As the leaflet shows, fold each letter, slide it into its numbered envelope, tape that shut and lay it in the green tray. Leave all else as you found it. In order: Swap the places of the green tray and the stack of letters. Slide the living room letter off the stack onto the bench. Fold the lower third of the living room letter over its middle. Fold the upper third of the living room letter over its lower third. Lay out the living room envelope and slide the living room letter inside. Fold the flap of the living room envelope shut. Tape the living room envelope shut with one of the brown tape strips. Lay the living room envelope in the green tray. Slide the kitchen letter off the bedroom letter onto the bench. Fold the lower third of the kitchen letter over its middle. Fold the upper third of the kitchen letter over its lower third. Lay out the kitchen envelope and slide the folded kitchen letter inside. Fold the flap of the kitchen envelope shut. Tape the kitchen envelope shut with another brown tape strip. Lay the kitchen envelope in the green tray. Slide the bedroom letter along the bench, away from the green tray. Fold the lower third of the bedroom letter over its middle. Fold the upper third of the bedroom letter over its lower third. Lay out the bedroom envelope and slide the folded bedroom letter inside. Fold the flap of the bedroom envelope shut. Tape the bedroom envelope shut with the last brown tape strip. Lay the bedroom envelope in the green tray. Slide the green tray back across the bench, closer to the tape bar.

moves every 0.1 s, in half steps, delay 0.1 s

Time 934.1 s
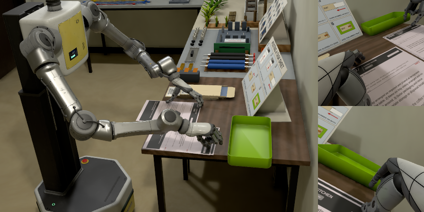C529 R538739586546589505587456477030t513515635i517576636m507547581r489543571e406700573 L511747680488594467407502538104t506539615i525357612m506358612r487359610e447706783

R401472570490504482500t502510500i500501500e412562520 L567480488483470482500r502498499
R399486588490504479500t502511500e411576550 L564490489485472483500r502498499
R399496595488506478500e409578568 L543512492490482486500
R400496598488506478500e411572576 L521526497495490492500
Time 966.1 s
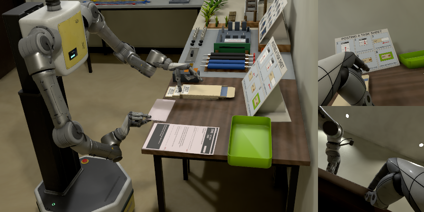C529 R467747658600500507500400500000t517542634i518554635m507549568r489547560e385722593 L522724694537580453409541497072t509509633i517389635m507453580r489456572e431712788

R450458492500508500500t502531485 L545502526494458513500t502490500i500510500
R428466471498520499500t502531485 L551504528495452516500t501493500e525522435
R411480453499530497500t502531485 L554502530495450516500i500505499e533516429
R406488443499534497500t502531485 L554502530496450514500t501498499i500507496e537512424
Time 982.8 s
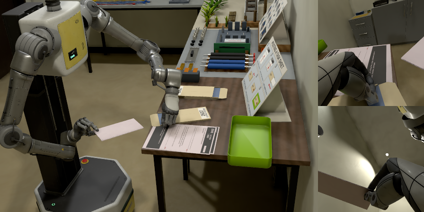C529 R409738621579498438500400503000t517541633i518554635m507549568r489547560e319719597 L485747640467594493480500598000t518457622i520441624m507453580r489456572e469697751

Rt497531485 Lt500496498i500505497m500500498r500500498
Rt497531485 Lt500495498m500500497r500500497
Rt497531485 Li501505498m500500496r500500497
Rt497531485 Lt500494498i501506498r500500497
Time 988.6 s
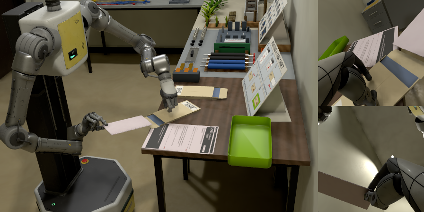C529 R419734626580500440505400507000t517541633i518554635m507549568r489547560e324722598 L492741666499600499467500594013t516470622i518428624m507453580r489456571e463696775

Rt496531485 L499498502
Rt496531485
R501502503t496531485 L499502502
R511510512500502500500t496531485 L498516499
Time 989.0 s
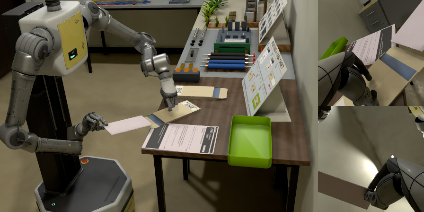C529 R419735626580500440505400506000t517541633i518554635m507549568r489547560e324722598 L492741667500600500469500595013t516470622i518428624m507453580r489456571e463695776

R520518517t496531485 L498528499
R519524515t496531485 L500532500
R512526510t496531485 L499528502
R506528506499500502500t496531485 L497518501
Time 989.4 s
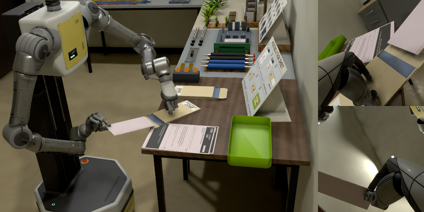C529 R422738629579500439505400507000t517541633i518554635m507549568r489547560e328724602 L492746667500600500469500595013t516470622i518429623m507453580r489456571e461697775

R503524502t496531485
R502514501t495531485 L496516502
Rt495531485i506468480 Lt500496500i500502501m500500498r500500499
Rt495531485 Lt500493499i500505499m500500496r500500497
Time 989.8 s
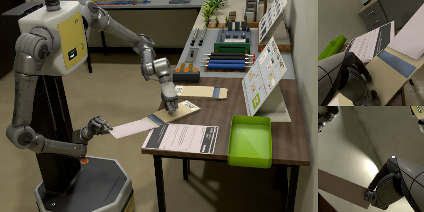C529 R423743630579500439506400507000t517541633i518554635m507549568r489547560e330726604 L492746666501600499469501595013t516471621i518430622m507453580r489456571e461697775

Rt495531485 Lt501492499
Rt496531485i506468481 Lt500494499m500500496r500500497
Rt496531485 Lt500498501i500501502m500500497r500500497
R500496500t496531485 Lt499502501i499498502m500500497r500500497
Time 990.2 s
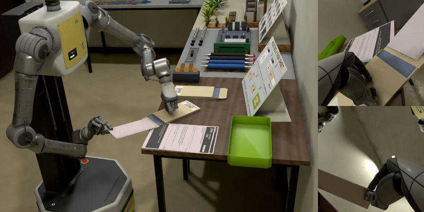C529 R423743630579500439506400507000t517541633i519554635m507549568r489547560e330726604 L492747666500600499469501595005t517465620i519434620m507453576r489456568e461698775

R504490500500498500500t495531485 Lt499503502i499496503m500500497r500500497
R511486505500496500500t495531485 Lt499504502m500499498r500499498
R518490509t495531485 Li499495503m500499500r500499500
R522498514t495531485 Lt499505502m500500503r500500502
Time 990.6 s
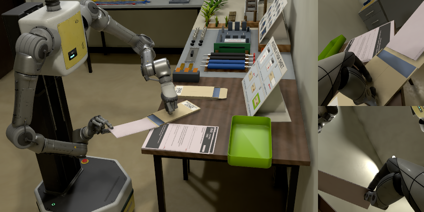C529 R424742630580500439506400507000t517541633i518554635m507549568r489547560e331725603 L492747666500600499469501595004t517464620i519435620m507453573r489456565e461698775

R522508514t495531485 Li499494503r500500503
R519514515499500502500t495531485 Lm500500503r500500503
R520516513t495531485 Lm500500503
R524514515499500502500t495531485 Lr500501502
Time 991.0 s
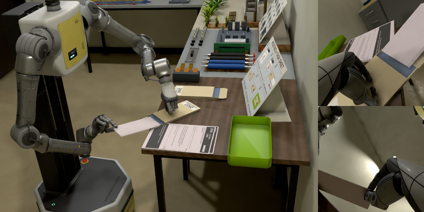C529 R429743633580500440506400508000t517541633i518554635m507549568r489547560e335727606 L492747666500600499469501595004t517464620i519435620m507453575r489456567e461698775

R525508516t495531485i506468480
R528506520503500499500t495531485 Lm500500501
R531506522506500494500t495531485 Lr500500501
R536508525505500492500t495531485
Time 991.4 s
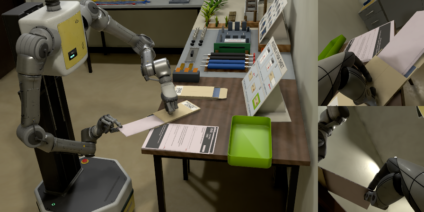C529 R435745636580500440506400507000t517541633i519554635m507549568r489547560e340729610 L492747666500600499469501595004t517465620i519435620m507453577r489457569e461698775

R544510528505500492500t496531485i506468481 Lm500500501
R549508531506500494500t496531485
R552504533505500496500t496531485
R551502535504500498500t495531485
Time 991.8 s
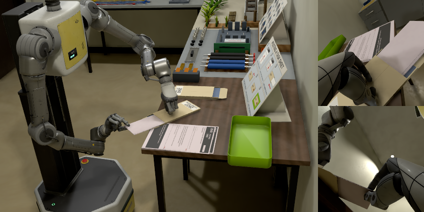C529 R443747642580497440499400503000t517541633i519554635m507549568r489547560e351732618 L492747666500600499469501595004t517465620i519435620m507453578r489457570e461698775

R550502534504498498500t495531485
R542502527t495531485
R524500515t495531485
Rt495531485
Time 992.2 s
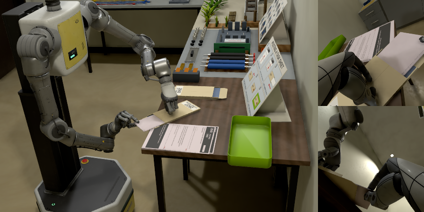C529 R454747649580497440497400502000t517541633i519554635m507549568r489547560e361733625 L492747666500600499469501595004t517465620i519435620m507453578r489457570e461698775

Rt495531485
R498500499500500500500t495531485
Rt495531485
Rt495531485
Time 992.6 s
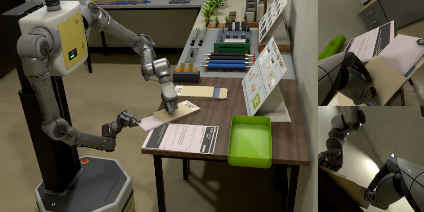C529 R455747650580497440497400501000t517541633i519554635m507549568r489547560e362733626 L492747666500600499469501595004t517465620i519434620m507453578r489457570e461698775

Rt495531485
Rt495531485
R499500497t495531485
Rt495531485
Rt495531485
R498500499t495531485
Rt495531485
Rt498528488i505471483
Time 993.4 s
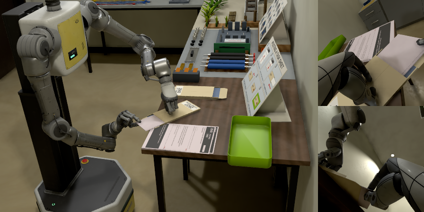C529 R455748649580497440497400501000t517541633i519554635m507549568r489547560e362733626 L492747666500600499469501595004t517465620i519434620m507453578r489457570e461698775

Rt497513495i502486494
Rt500499500i499500500
Ri500501500
hold
Rt500500499i500501500
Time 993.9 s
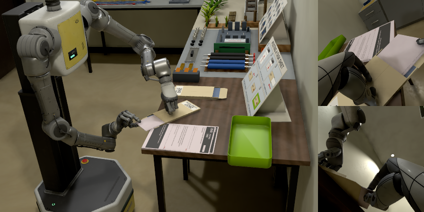C529 R455748649580497440497400501000t517539634i518556635m507549568r489547560e362733626 L492747666500600499469501595004t517465620i519434620m507453578r489457570e461698775

Rt500499500i500501500
Rt499495500i499507500m500500502r500499502
Rt499491500i499514499r500498505
Rt498490500i498515500m500499507r500499506
Rt499494500m500499504r500499506
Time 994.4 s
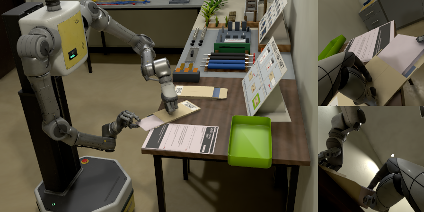C529 R455748649580497440497400501008t516532634i517566634m507548570r489545564e362733626 L492747666500600499469501595004t517465620i519434620m507453578r489457570e461698775

Ri499504501m499499507r500499505
Rm499500506r500498504
Rr500499503
hold
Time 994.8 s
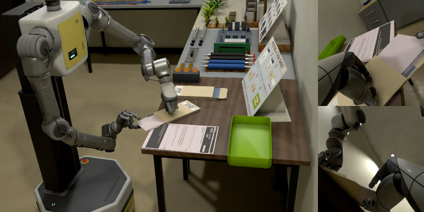C529 R455748649580497440497400501016t515528634i516574636m507547578r489544570e362733626 L492747666500600499469501595004t517465620i519434620m507453578r489457570e461698775

hold
Rm500500501
R489498491501492506500
R476498478505478515500
R466498471506468520500e424490411
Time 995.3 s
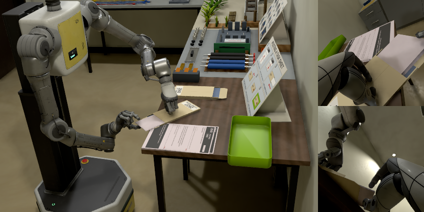C529 R454748648582500443500400501016t515528634i516573636m507547580r489544571e361733624 L492747666500600499469501595004t517465620i519434620m507453578r489457570e461698775

R465498469507464523500
R474502474507464523500
R483508478507464523500
R493512481506464520500
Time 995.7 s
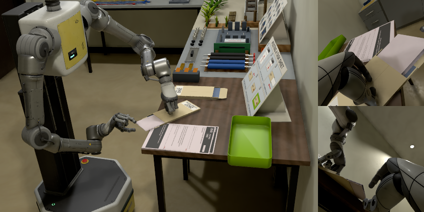C529 R449749644592518466518402497016t515528634i516573636m507547580r489544571e346729605 L492747666500600499469501595005t517465620i519434620m507453578r489457570e461698775

R498512485508464521500
R513508494506466520500
R529500507504470519500
R543494515505474518500
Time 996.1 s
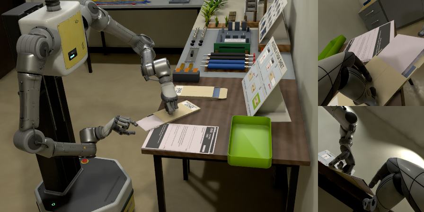C529 R449752642594532487532405499016t515528634i516573636m507547580r489544571e345723588 L492747666500600500469501595005t517465620i519434620m507453578r489457570e461698775

R547494523505476515500
R548494526502484511500
R547496527501492506500
R546496529
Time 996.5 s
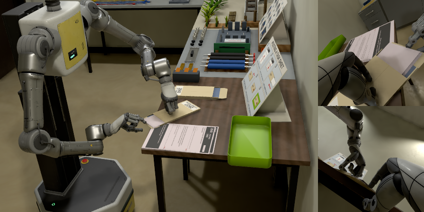C529 R460751648590542504542409502016t515528634i516573636m507547580r489544571e352721582 L492747666500600500469501595005t517465620i519434620m507453578r489457570e461698775

R544496528
R525488513
R498476492
R486464484
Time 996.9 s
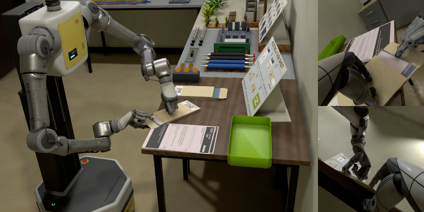C529 R467750652591542504542409502016t515528634i516573636m507547580r489544571e359723586 L492747666500600499469501595005t517465620i519434620m507453578r489457570e461698775

R492456490499500502500
R504452500499500509500
R515454507500500519500
R521460511499502528500
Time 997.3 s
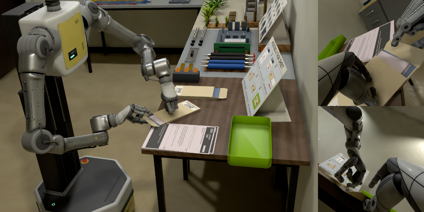C529 R466741650588547504547412503017t515527634i516573636m507547580r489544571e355722583 L492747666500600499469501595005t517465620i519434620m507453578r489457570e461698775

R527466513498502532500t500502501
R527476513498500532500t500503501
R526486512497500534500t501504500
R523494512499500535500
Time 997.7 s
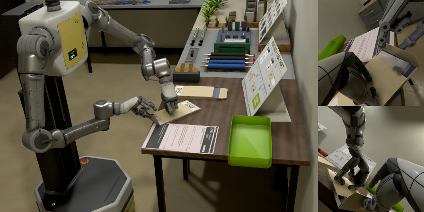C529 R471736653575566504566425503017t515527635i516573636m507547580r489544571e352725591 L492747666500600499469501595005t517465620i519434620m507453578r489457570e461698775

R523500512498500537500
R522508514497500527500
R521516516498500515500
R517524513500502507500
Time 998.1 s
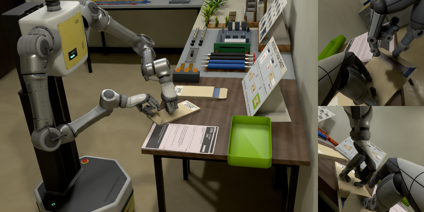C529 R476738655559581503581441504014t515529634i516573636m507547580r489544571e361727594 L492747666500600500469501595005t517465620i519434620m507453578r489457570e461698775

R512528508
R505520503
R502510501t499497500
Rt499494501
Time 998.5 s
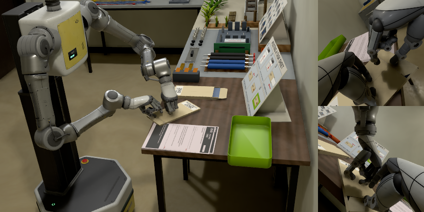C529 R478741657557582503582443504009t516535633i516573636m507547580r489544571e363727597 L492747666500600499469501595005t517465620i519434620m507453578r489457570e461698775

Rt498492502
R499494497t498490502 L497496501
R496478495t498489502 L497476501
R491464485t498489502e506490475 L507454504
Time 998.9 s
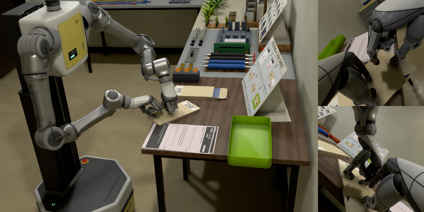C529 R478741657557582503582443503010t516534633i516573636m507547580r489544571e363728597 L492747667500600500469500595007t517467621i519433621m507453579r489457570e461697775

R487456473t499495501e504486464 L517438511500502500500t500502501i500498501m500500502r500500502
R486456465t500502500 L526438519
R488462466t501505499 L528446520
R500468460 L533454526497492498500
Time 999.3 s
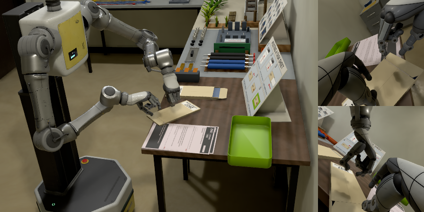C529 R476732651557582503582443503019t514525635i516573636m507547580r489544571e363725591 L496735669500600500470500595013t516470622i518428624m507453580r489457571e466691777

R512474448499504502500 L536462532491480492500
R522472431500506504500 L539466539488472490500
R529466417500508504500e526466443 L543466544487468487500
R534462405500510504500e529458436 L545464545485466486500
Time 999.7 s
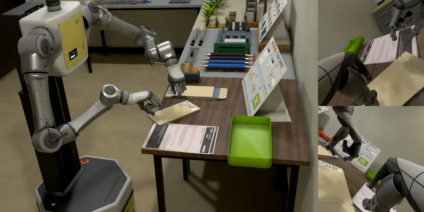C529 R479726639556583502583444501015t515528634i516573636m507547580r489544571e365722584 L505727676506600494456508590013t516470622i518428624m507453580r489457572e464689784

R534462401500510504500 L546464543484466485500
R533462403498510506500 L545464545484466485500
R535460404498510506500 L545464545486466484500
R535460404500510504500 L545466545486466484500
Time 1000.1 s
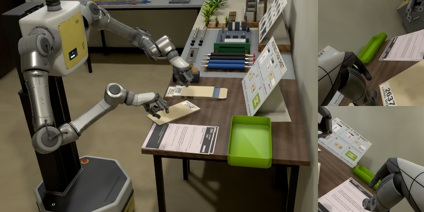C529 R485720621553585498585447496015t515528634i516573636m507547580r489544571e370713570 L514720684516598486440521577013t516470622i518428624m507453580r489457572e456692790

R533460403500510504500e521446445 L546466543484466485500
R532460404500510504500e521442445 L546466543484466485500
R534460405500510504500 L546464543486466484500
R530466415500508504500 L543466541488468485500
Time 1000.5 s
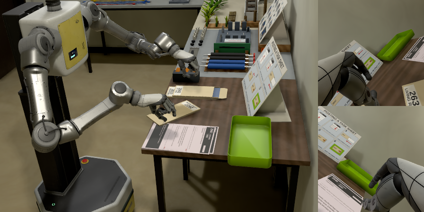C529 R494711598549587495587451490015t515528634i516573636m507547580r489544571e374701559 L526712694532593480425537555013t516470622i518428624m507453580r489457572e449698791

R525470431500508504500 L540468537487470487500e482526484
R515480455 L528480527490478489500e489518488
Le495510492
hold
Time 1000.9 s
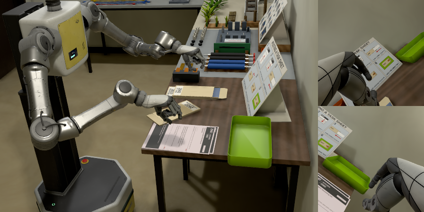C529 R498706585546589493587454486015t515528634i516573636m507547580r489544571e376693552 L533706700542588480420547538013t516470622i518428624m507453580r489457572e445702790

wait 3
L499498502
R499498502
hold
L497498501
hold
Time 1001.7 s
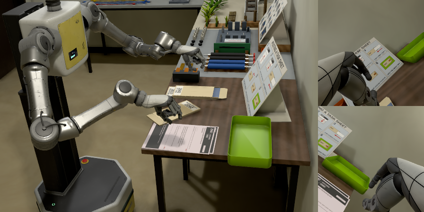C529 R498706585546588493587453486015t515528634i516573636m507547580r489544571e376693552 L533706700543588480420547538013t516470622i518428624m507453580r489457572e445703789

hold
B500501501
B501507504
R498498503 B501518510
B502530517
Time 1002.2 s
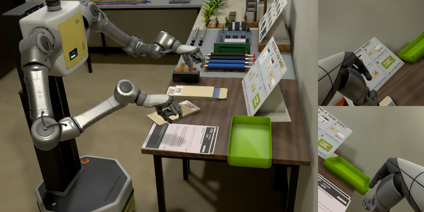C529 R500706587546588493587453487015t515528634i516573636m507547580r489544571e377693553 L534706703543588481420547537013t516470622i518428624m507453580r489457572e445703790

B503540524
B504550529
B503557533
B503563537
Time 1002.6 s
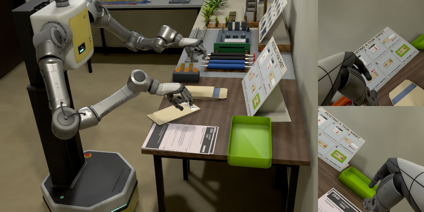C529 R511706611547588496588453492015t515528634i516573636m507547580r489544571e392693570 L538706728544588483418547532013t516470622i518428624m507453580r489457572e444703811

B504567540
B504570541
B504569540
B504567539
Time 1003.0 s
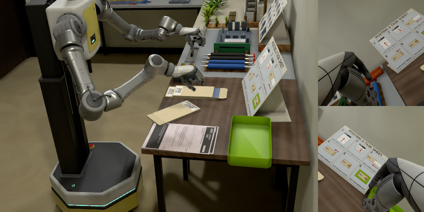C529 R530706661547588502588453503015t515528634i516573636m507547580r489544571e414693600 L542706780546588489414547521013t516470622i518428624m507453580r489457572e439703845

B503562537
B503556533
B503548528
B503539523
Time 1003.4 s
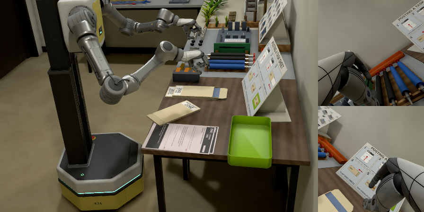C529 R540706703546588506587453512015t515528634i516573636m507547580r489544571e432693631 L540706823547588493413547512013t516470622i518428624m507453580r489457572e430703878

B502528517
B501516510
hold
hold
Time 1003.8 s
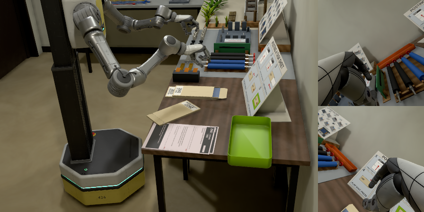C529 R543706720546588508587453516015t515528634i516573636m507547580r489544571e439693647 L538706840547588495412547509013t516470622i518428624m507453580r489457572e425703893

hold
hold
hold
hold
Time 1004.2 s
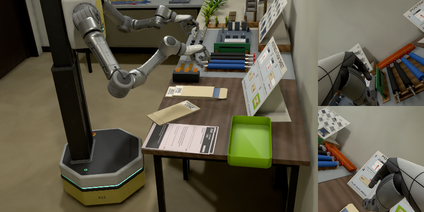C529 R543706719546588509587453516015t515528634i516573636m507547580r489544571e439693647 L538706839547588496412547509013t516470622i518428624m507453580r489457572e425703893

hold
hold
Lt500501500i499498500
Lt498510506i499484503m499497508r500500503
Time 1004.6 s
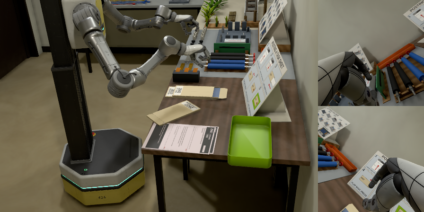C529 R543706719546588509587453516015t515528634i516573636m507547580r489544571e439693647 L538706839547588496412547509013t516470622i518428624m507453580r489457572e425703893

Lt494530511i501462502m498476532r499495521
Lt492549504i503444493m498435540r497462547
Lt492558486i506452488m500413522r494416539
Lt495540482i506472489m502430499r497414516
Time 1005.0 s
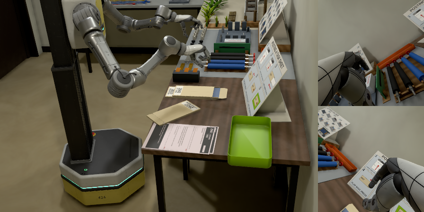C529 R543706719546588508587453516015t515528634i516573636m507547580r489544571e439693647 L538706839547588496412547509097t509509632i519379623m505412622r487438610e425703893

Lt498520486i505486492r503444493
Lm501488494r505481492
Lt500502498i501496497r503489493
R496500510498496506500t500498500i500501500 Lm500498499
